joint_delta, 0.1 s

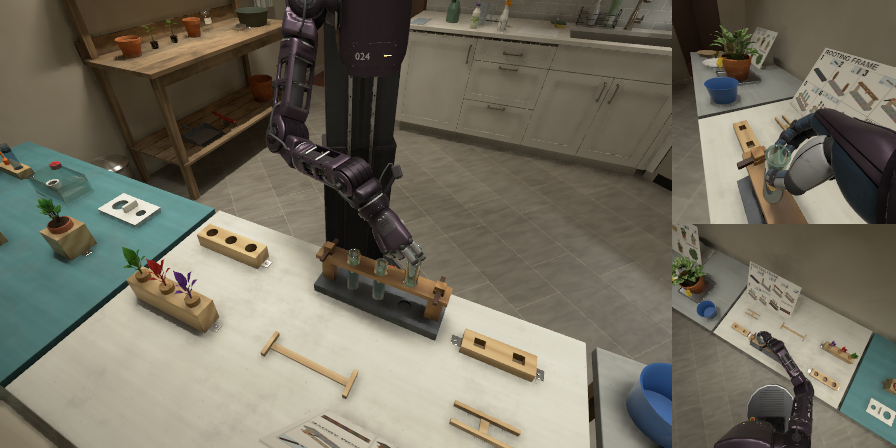R joints 30 15 -38 85 38 -51 35, 546 36 210, -6 55 -83, 99 16 3, 24, tips 13 22 104, 20 58 105, 5 58 105, -9 36 47, -19 35 43. Torso joints 867. Base. Camera 1035 -156 724, -75 5 -66, 7 100 0

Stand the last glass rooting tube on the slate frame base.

R489491492447509551467485t501512497i499494499m500495499r500499500l500500500 B500500500
